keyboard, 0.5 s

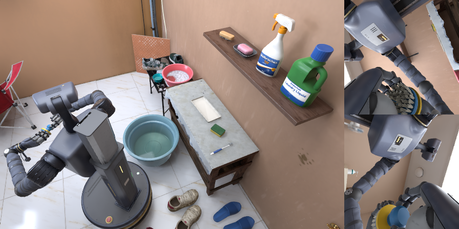R -841 1116 856, -43 1 -90, 67 -67 -32, 36, tips 15 21 124, 24 70 126, 6 74 126, -10 43 56, -22 42 51. L -868 1120 802, 43 -1 90, -84 37 40, 57, tips 14 -12 125, 21 -83 126, 4 -84 125, -12 -77 122, -27 -80 110. Base. Camera 1847, 0 76 65, 100 1 0

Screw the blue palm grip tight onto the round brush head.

R> k25 l52 x15 thumb 0 1 0 L> f1 i25 j52 x15 thumb 0 -3 -1 index 1 0 0
